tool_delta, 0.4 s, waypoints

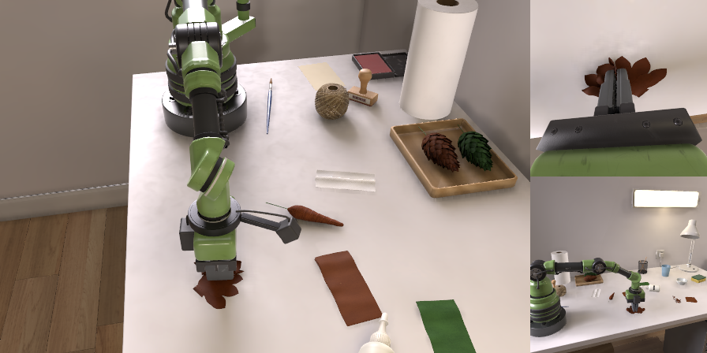R -71 566 478, 0 100 0, 5 0 -100, 2. Camera 1320, -1 63 77, 100 1 0

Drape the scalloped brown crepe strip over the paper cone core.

R509493443500500512499
